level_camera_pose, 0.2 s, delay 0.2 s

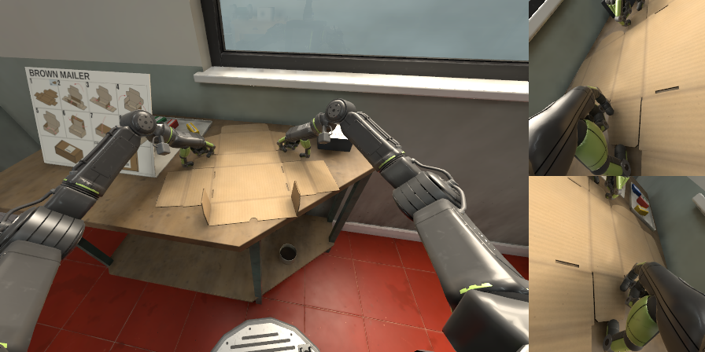R 105 424 554, -4 99 10, -92 -8 38, 30, tips 14 16 107, 16 77 107, 6 44 75, -10 40 66, -21 39 59. L -223 423 513, 4 99 11, -80 10 -60, 31, tips 13 -15 107, 16 -78 108, 6 -43 74, -10 -40 66, -22 -40 60. Base. Head -5 44. Camera 423, 0 69 72, 100 0 0
R526606388496599510408492538030t500500500i500500500m500500500r500500500l500500500 L444606378504599511420510440031t500500500i500500500m500500500r500500500l500500500 B500500500 E500500

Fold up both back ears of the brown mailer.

R528606384495599510410491542027t507503498r499500500 L448606377506599511418511444026t507495498i500500501r499500501
